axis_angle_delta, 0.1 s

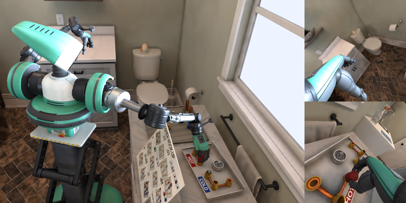R 97 -737 873, -1 1 -100, -82 -58 0, 27, tips 16 26 124, 23 69 125, 6 67 125, -10 43 56, -22 42 51. L 490 83 1238, 0 0 -100, -100 0 0, 96, tips 15 12 123, 21 -106 124, 4 -106 125, -13 -107 122, -28 -104 102. Base. Camera -918 -646 1884, 81 16 -56, 22 -97 4

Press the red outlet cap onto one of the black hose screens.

right position: 0.0 0.0 -0.4; gripper: 1.1; thumb: 0.4 4.0 -1.8; index: -0.3 -2.3 -0.8; middle: 0.0 -1.8 -0.8; ring: 0.0 0.0 0.1; little: 0.1 -0.1 0.1
left position: 0.0 0.0 0.0
base: 0.0 0.0 0.0
